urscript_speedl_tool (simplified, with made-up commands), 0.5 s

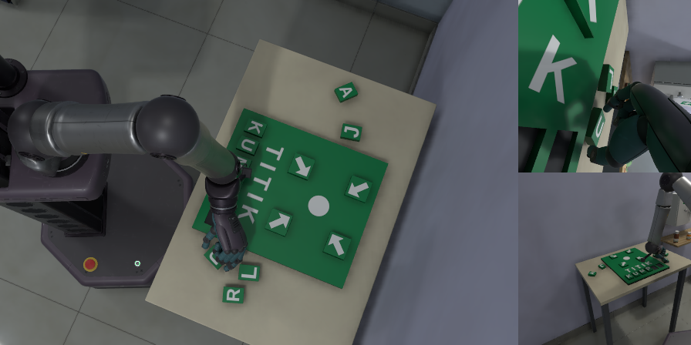R -100 1372 128, -51 70 -50, 70 0 -72, 38, tips 15 11 124, 15 83 126, 7 44 74, -10 40 66, -22 39 60. Base. Camera 1395, 0 97 23, 100 0 0

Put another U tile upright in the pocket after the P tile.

speedl(in_tool([0.003, 0.000, 0.003, 0.00, 0.00, 0.00]), a=5)
rq_move(183)
set_thumb([0.000, 0.013, 0.000])
set_index([0.000, -0.016, 0.000])
set_middle([0.000, 0.000, 0.000])
set_ring([0.000, 0.000, 0.000])
set_little([0.000, 0.000, 0.000])
set_base([0.000, 0.000, 0.000])
